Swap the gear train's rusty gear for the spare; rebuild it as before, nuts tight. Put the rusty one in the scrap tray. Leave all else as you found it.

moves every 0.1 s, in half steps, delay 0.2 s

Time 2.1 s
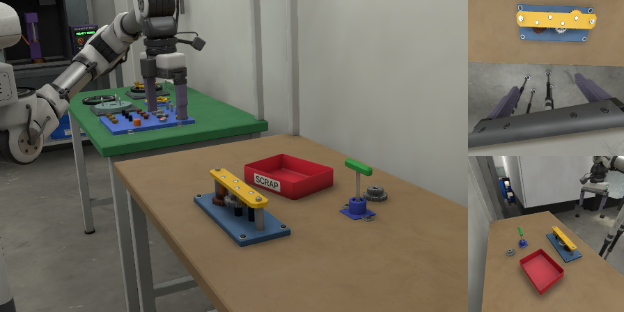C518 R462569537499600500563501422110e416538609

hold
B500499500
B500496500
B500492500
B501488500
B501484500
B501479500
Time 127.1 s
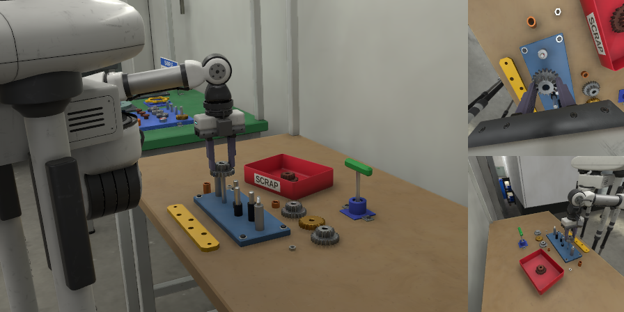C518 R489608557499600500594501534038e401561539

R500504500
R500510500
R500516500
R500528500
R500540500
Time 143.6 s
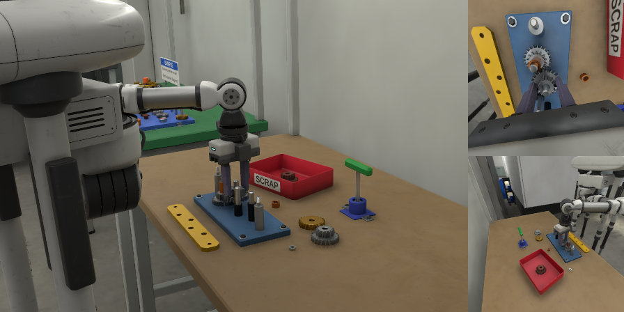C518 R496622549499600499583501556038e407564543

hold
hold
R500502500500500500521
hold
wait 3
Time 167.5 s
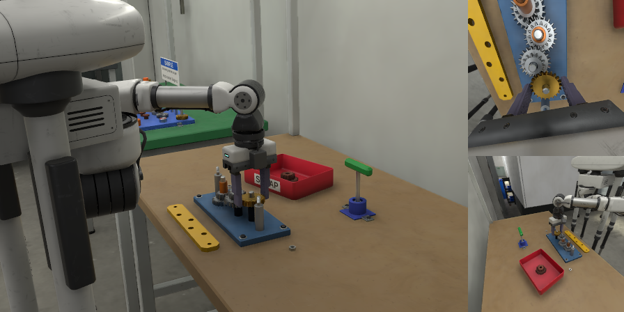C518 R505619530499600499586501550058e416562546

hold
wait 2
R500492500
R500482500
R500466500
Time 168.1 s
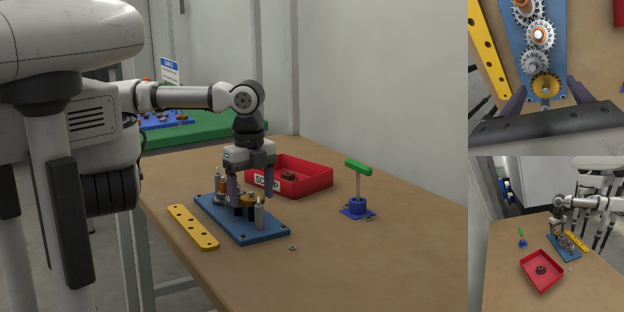C518 R505619530499600499586501550079e416562546

R497456500500502500497
R482456501
R460464502500502500500
R435480503500504500500
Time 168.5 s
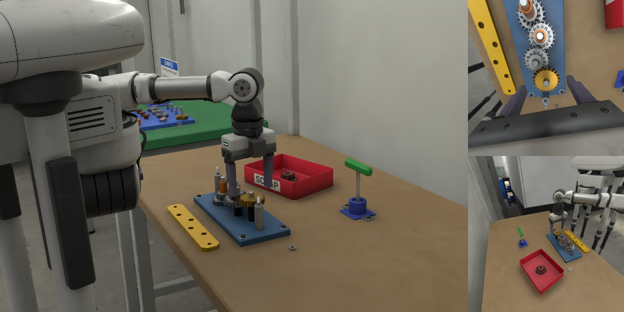C518 R505613530499600499587501550079e416559545

R414496504499508502491
R402506506499508502500
R404512507502508501494
R415536505502508501500
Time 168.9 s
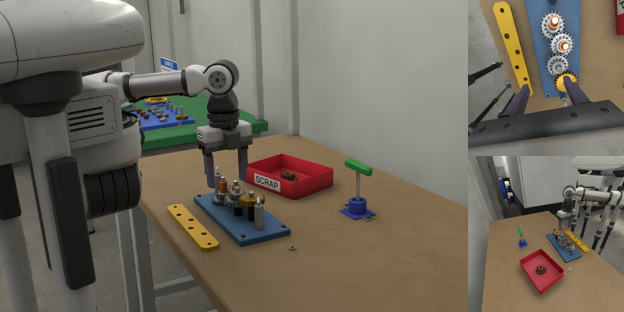C518 R490608531499600499589501546067e403559540

R431560505500508500500
R452574503
R472574504499502502500
R487558500500502503500
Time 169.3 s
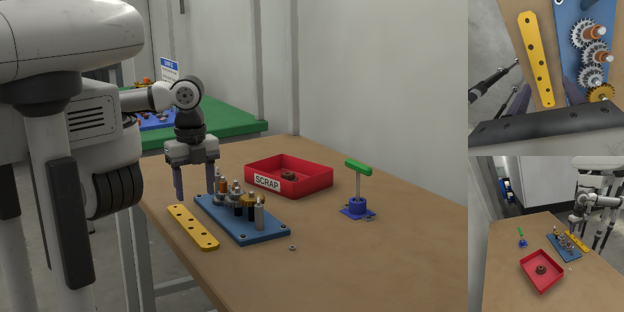C518 R473617531500600500591500541061e385568529

R496538499
R500518500
hold
hold
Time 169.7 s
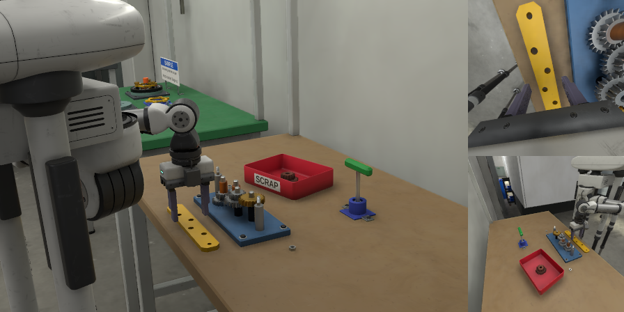C518 R470628531499600500592501540061e381575527

hold
R500510500
R500522500
R500526500
R500522500
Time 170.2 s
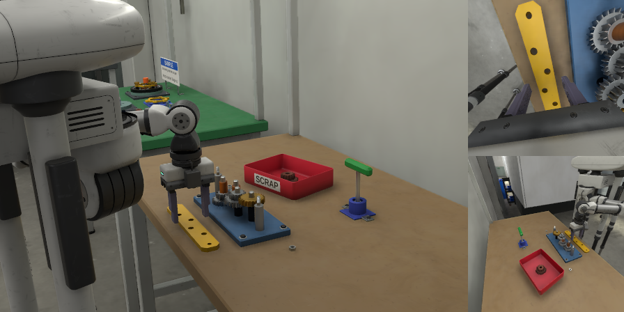C518 R470629531499600500592501540061e381575527

R500514500
hold
hold
R500500500500500500467
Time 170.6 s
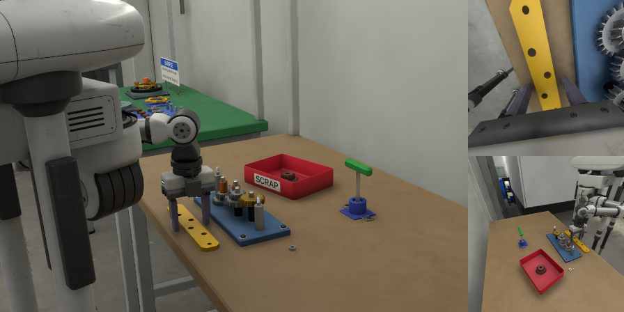C518 R470634531499600500592501540061e381578527

hold
hold
hold
hold
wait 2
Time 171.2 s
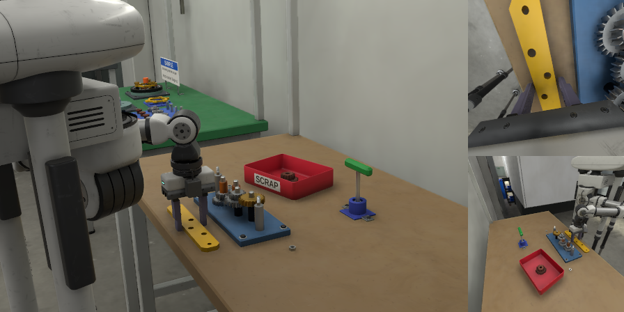C518 R470634531499600500592501540041e381578527

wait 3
R500480500
R502458501
R506430502
R512410504
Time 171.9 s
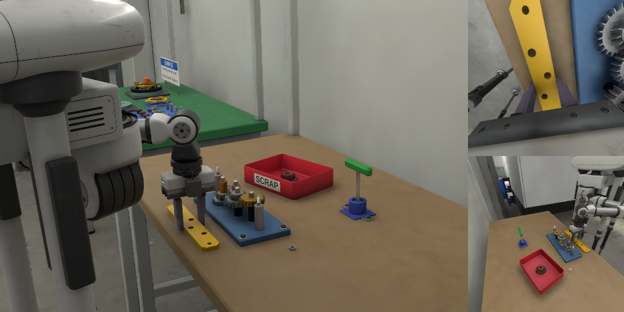C518 R470633531499600499592501540039e381577527

R523402510
R538410516
R563436526
R583464536
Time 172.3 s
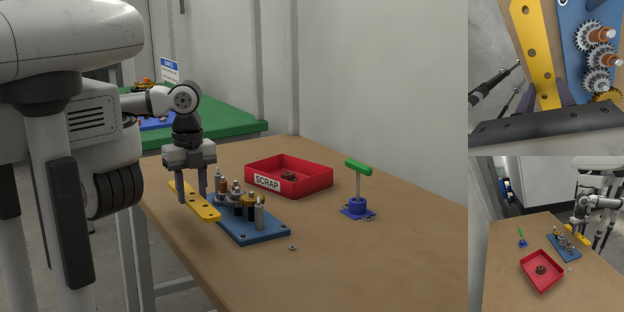C518 R473616533499600500591501540039e384568529

R592486541
R585496537500500497500
R558510527
R529520515
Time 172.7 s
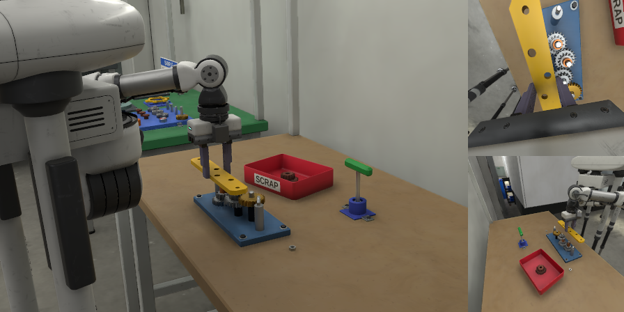C518 R489606540498600499591502540039e400560539

R509516504
R502506501
hold
hold
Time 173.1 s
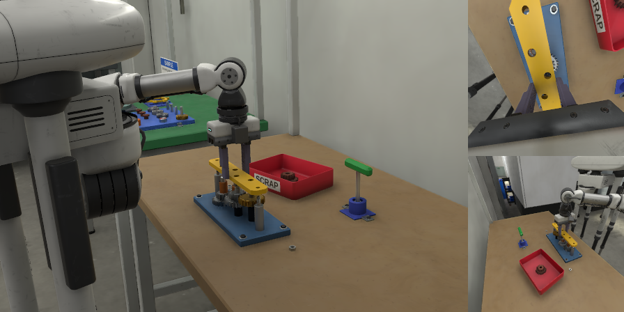C518 R497609544499600499591501540039e408561543

R500502500
R500506500
R500510500
R500512500
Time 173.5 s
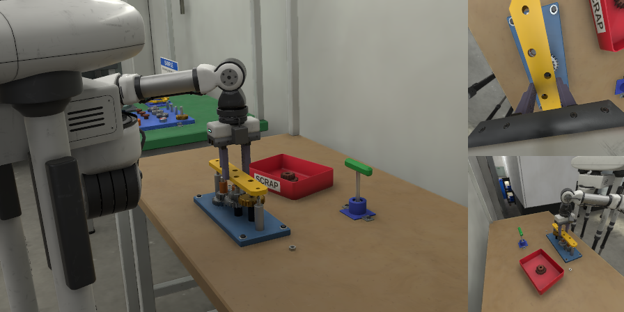C518 R497610544499600499591501540039e408562543

R498516499
R498518499
R500518500
R500516500
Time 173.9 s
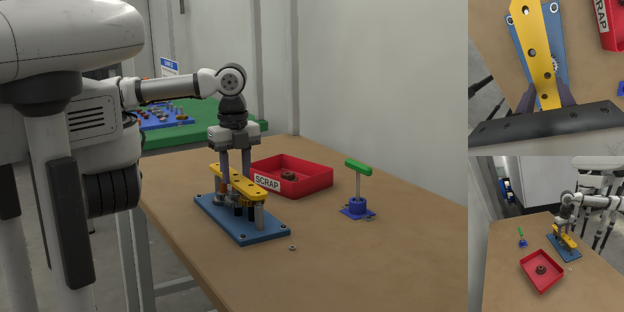C518 R497613544499600499591501540039e407563543

R500510500
hold
hold
R500500500
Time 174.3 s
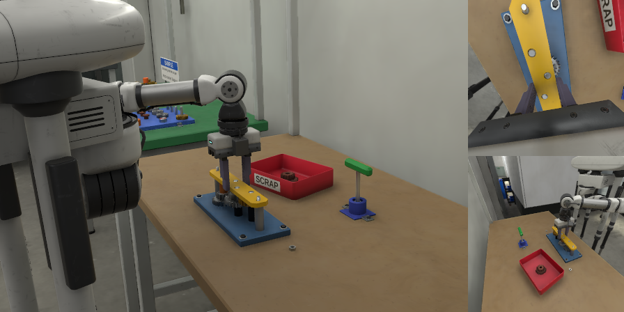C518 R497616543499600500591501540039e407564543

R500502500
hold
hold
R500498500500500500500
hold
hold
hold
R500500500500500500521
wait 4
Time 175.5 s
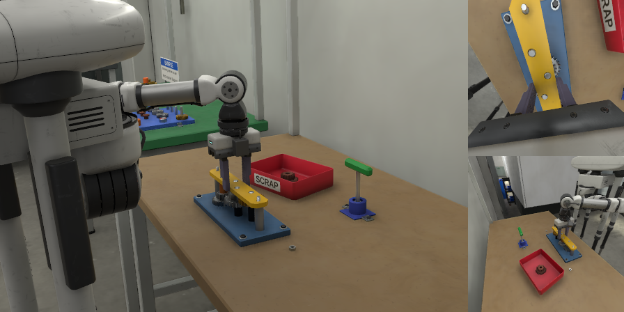C518 R497616544499600500591501540040e407564543

hold
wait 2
R500484500
R499468504500500500496
R497460523500498500500
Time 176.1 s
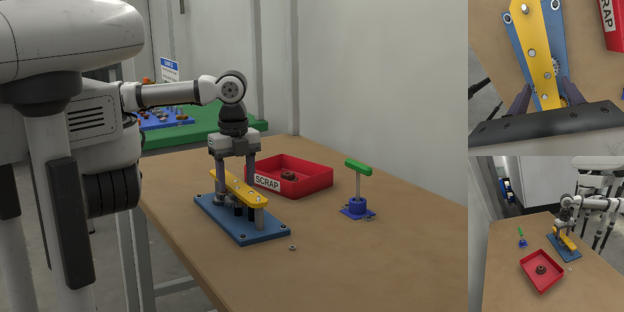C518 R497616544499600500591501540060e407564543

R495464546500494500489
R492478577500490500500
R489492600500488500490
R488500611500488500500
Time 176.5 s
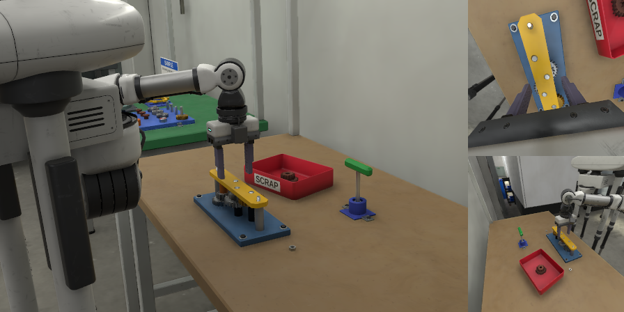C518 R496609549499600500591501542053e407561543

R488502614500488500493
R488502614500486500500
R488506611501486498493
R491526591503488500500
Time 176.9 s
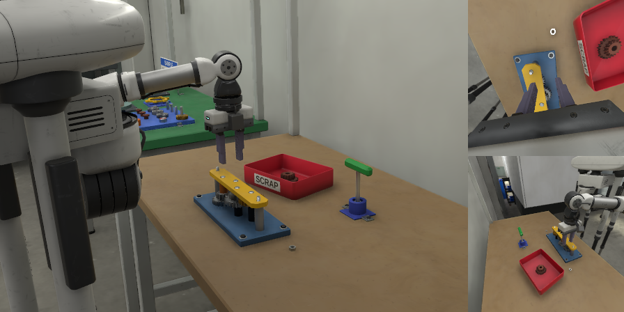C518 R493608571499600499587501550036e409562544

R495550569502488501500
R498576542502490501500
R499590522
R500576507501498498500
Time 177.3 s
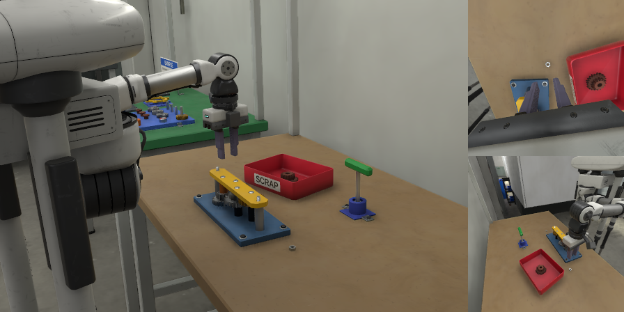C518 R491613590499600499581502558029e414565546

R499548502501498498497
R500522500
hold
hold
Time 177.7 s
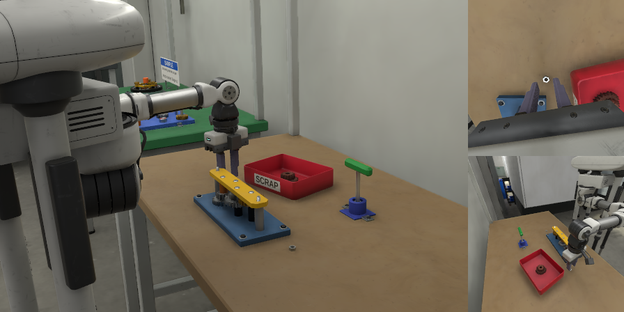C518 R491628593499600499580501560029e414573547

R500500500
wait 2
R500512500
R498522499
R498526499
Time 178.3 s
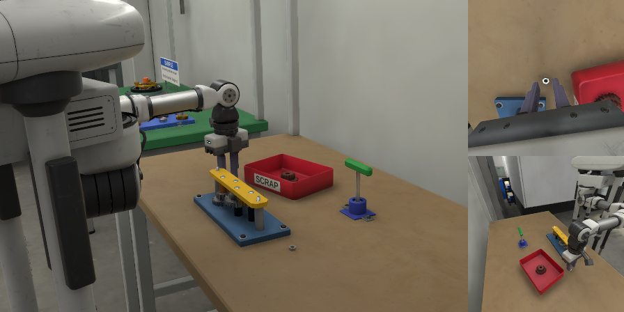C518 R491629593499600500580501560026e414573547

R500522500
R500514500
hold
R500500500
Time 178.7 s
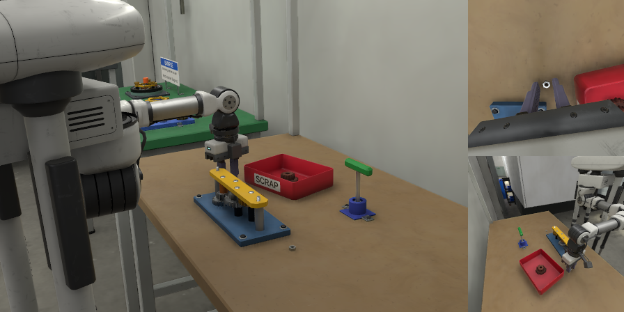C518 R491634593499600499580501560026e413575547

R500498500500498500474
hold
R500500500
hold
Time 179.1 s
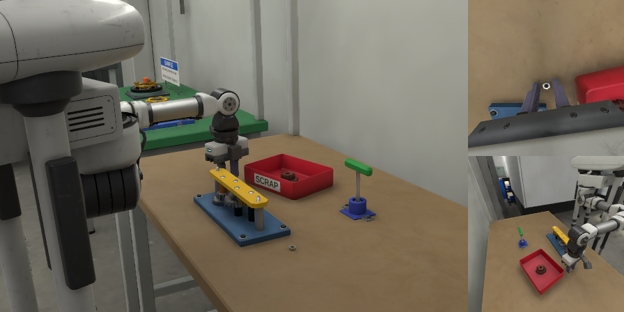C518 R491635593499600500579501561026e413576547

hold
hold
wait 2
R500480500
R500454500
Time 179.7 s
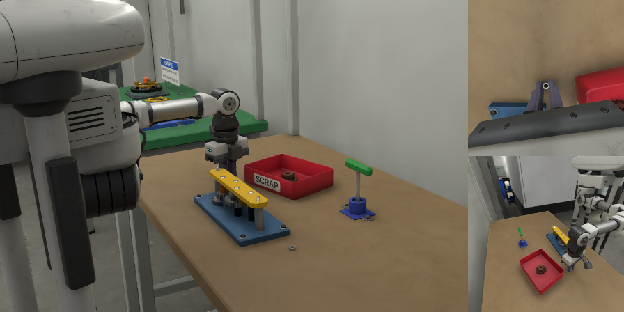C518 R491635593499600499579501561012e413575547

R500424497500496500500
R499408494500492500500
R497406488500482500500
R494416475499472502500
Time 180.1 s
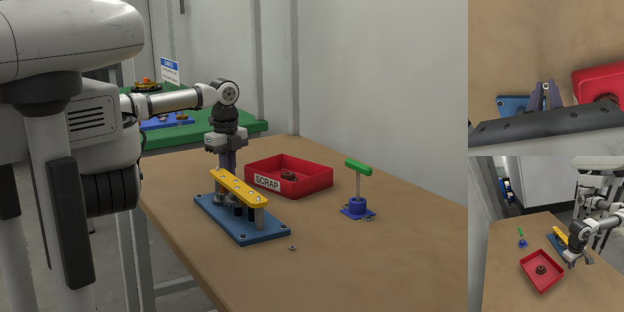C518 R491626593499600500578501562012e414571547

R488442453499466502500
R482468431500462500500
R476486419500460500500
R476496419498462499500
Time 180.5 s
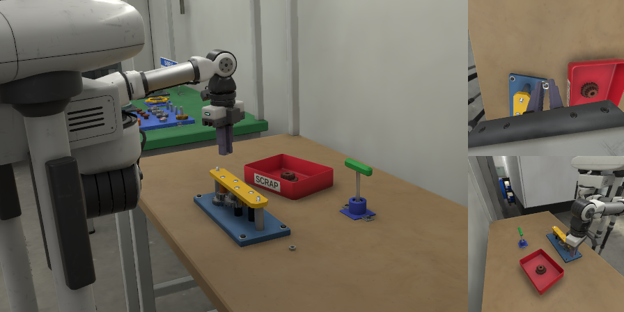C518 R490609587499600500566501575012e412561544

R483510439497474500500
R491522466497486500500
R498518486500494500500
R500508497
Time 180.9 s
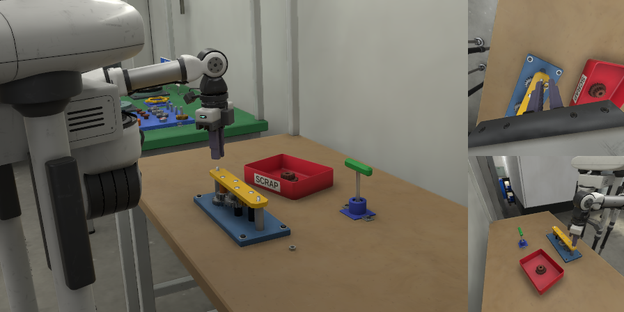C518 R485607572499600500545501589012e402559539

R500500500500500500500
hold
hold
R500504500
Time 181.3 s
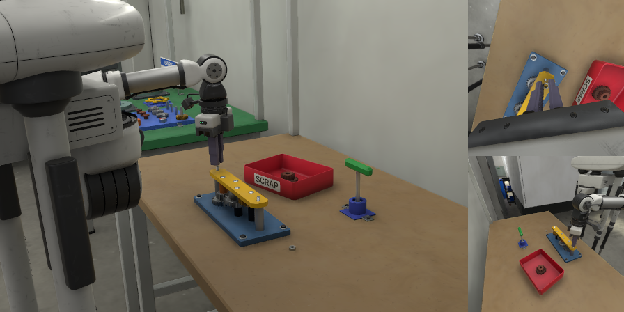C518 R485610570499600500542501591012e401560539

R498510499
R498516499e496516502
R500518500
R502514501
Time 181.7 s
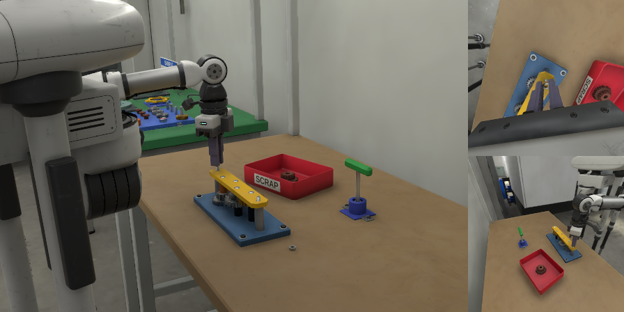C518 R485611570499600499542501591012e401560539

R500506500
hold
hold
R500502500500542500500
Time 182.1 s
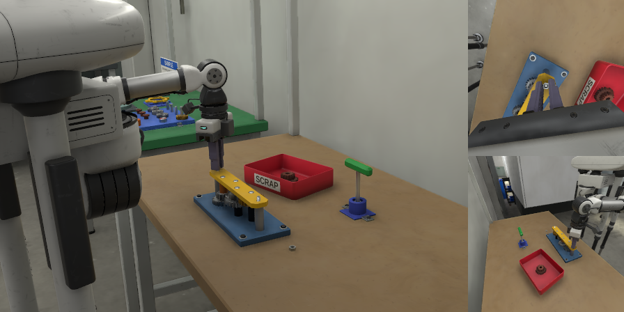C518 R485613570499600499542501591012e401562540

R499502502500586500500
R499502502500604500500
R500502500500606500500
R500502500500606500500
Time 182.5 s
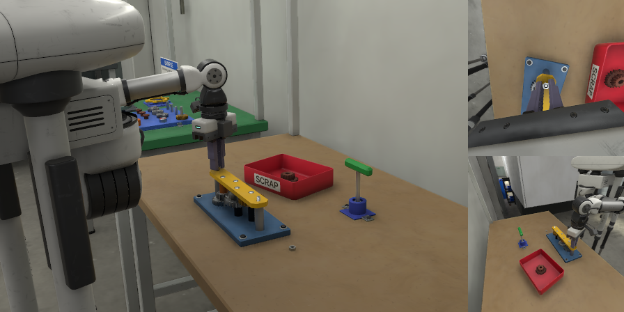C518 R485613570499600499574501568012e401564540

R498502499500608500500
R497500500500606500500
R497500500499606502500e500484497
R497500500500606500500
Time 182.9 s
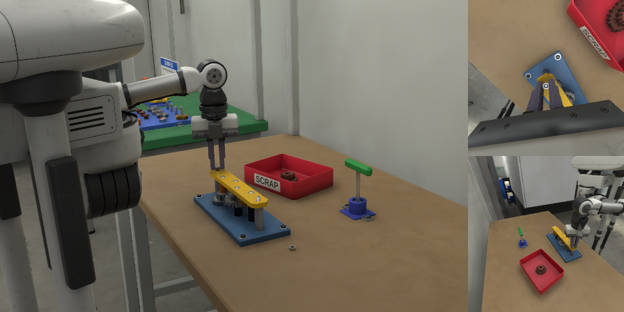C518 R485613570500600499600500497012e401568541

R497500500500600500500
R497500500500564503500
hold
R497500500500504500500
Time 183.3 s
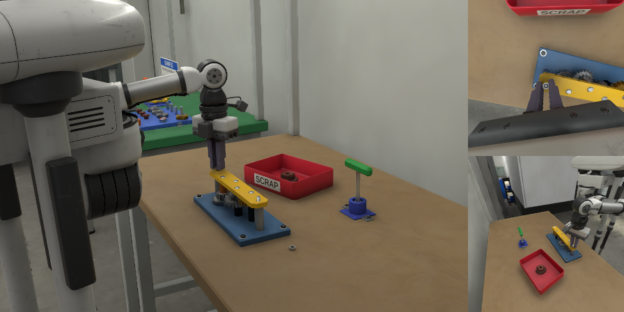C518 R485613570500600499573500432012e401567541

hold
hold
R500500500500500500500
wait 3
R500500500500500500510
R500500500500500500507
hold
hold
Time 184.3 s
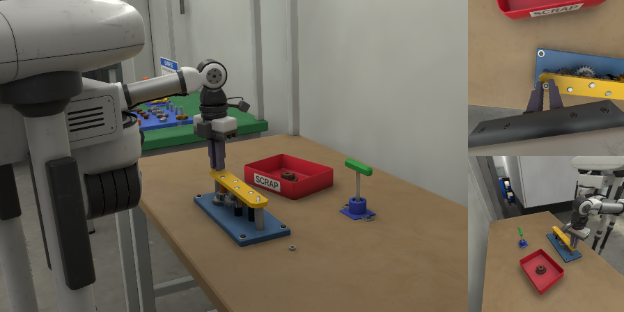C518 R485613570500600499570500428012e401568541

hold
hold
R500500500500496500500
R499500502502464501500
R497500500500422503500
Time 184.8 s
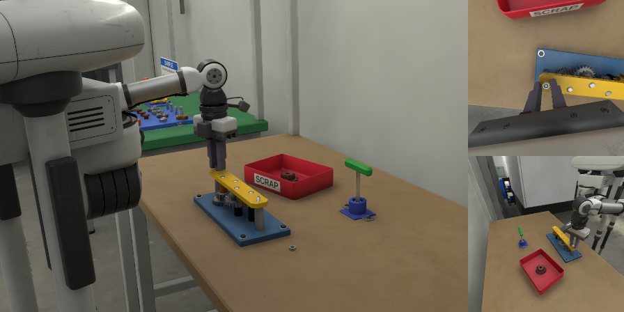C518 R485613570500600499570500428019e401568541

R498500499500396500500
R500500500500390500500
R499500502500390500500
R500500500500390500500
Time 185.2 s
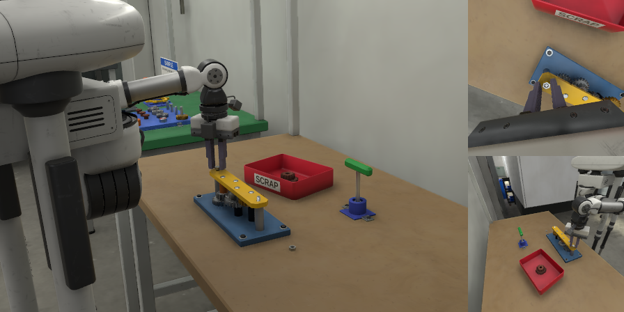C518 R485613570499600500595501468019e401565540

R500500500500390500500
R500500500500390500500
R500500500501390498500
R500500500501390498500
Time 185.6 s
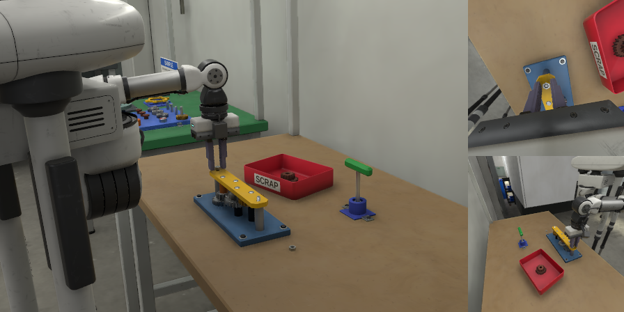C518 R485613570499600499589502546019e401561539

R500500500500390500500
R500500500500390500500
R501500498500390500500
R500500500500390500500
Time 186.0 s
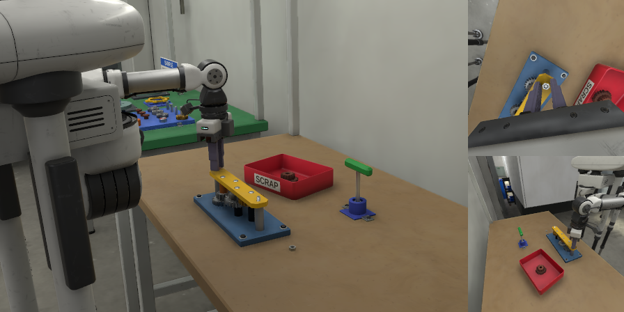C518 R485613570499600499528501596019e401556538

R502498501500390500500
R500500500500390500500e500500500
R501500498500390500500e499506502
R500500500500390500500
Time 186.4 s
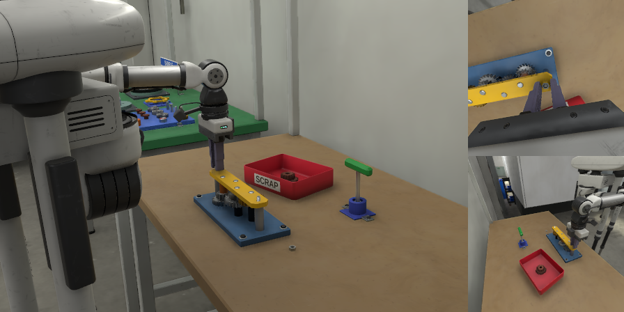C518 R485613570499600499459500591019e402549536

R500500500502390501500e500500500
R500500500502390501500e499506502
R500502500500390500500e499504502
R500498500500390500500e499506502
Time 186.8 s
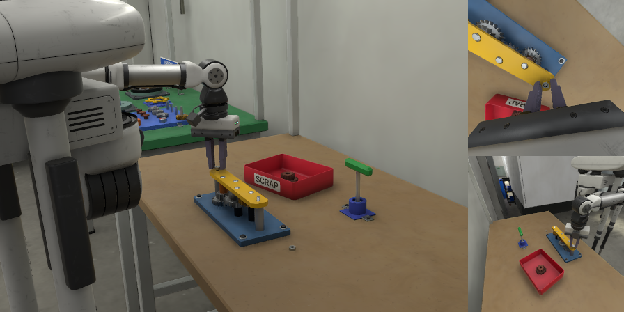C518 R485613570499600499403499524019e402549536

R500498500500390500500
R500500500500390500500e500494497
R500500500502390501500e499504502
R500500500500394500500
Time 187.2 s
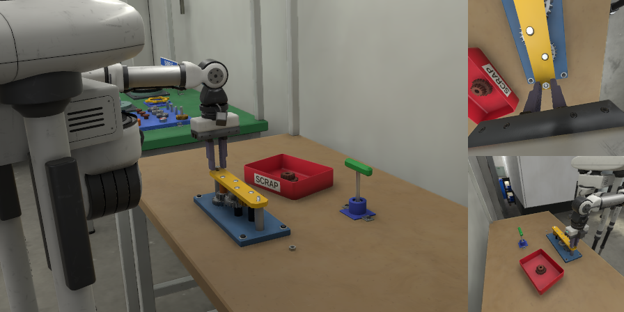C518 R485613570499600499415499447019e402550536

R500500500500426500500
R500500500500468500500
hold
R500502500500500500491
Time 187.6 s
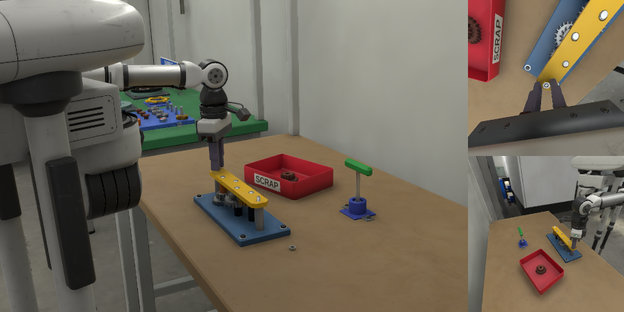C518 R485613570499600499470499405019e402549536

hold
R500500500
hold
hold
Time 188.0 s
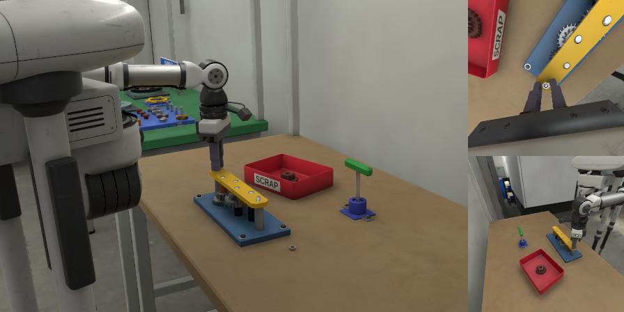C518 R485613570499600499473499404019e402548536

R500500500500500500497
R500500500500504500497
R500500500500536500497
R500500500500578500497
R500500500500604500497
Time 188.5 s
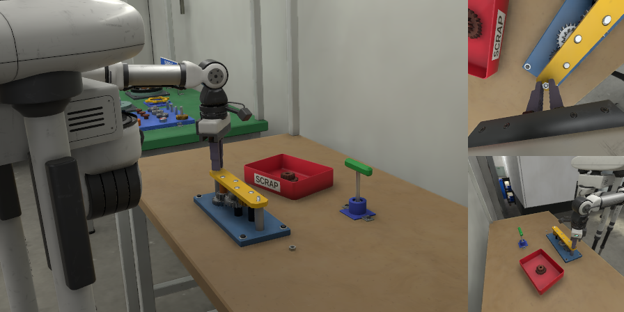C518 R485613570499600499472499404012e402548536

R500500500500610500497e497534510
R500498500500610500497
R500498500500610500497
R500498500500610500497
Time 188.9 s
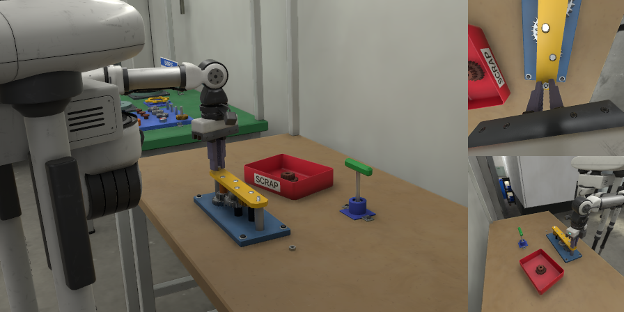C518 R485613570499600499419499442012e401554538

R499498502498610499497
R499498502498610499497
R499498502500610500505
R499498502500610500500
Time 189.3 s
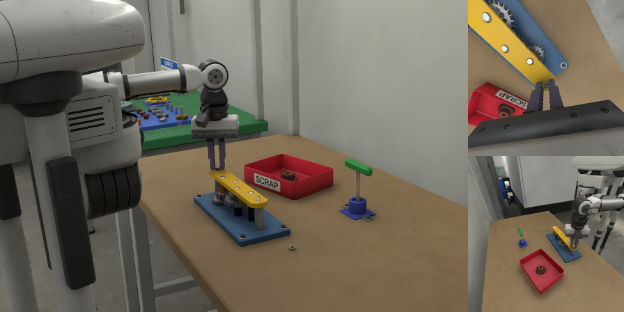C518 R485613570499600500400499508012e401559539

R499498502500610500500
R499498502500610500500
R499498502500610500500
R499498502500610500500
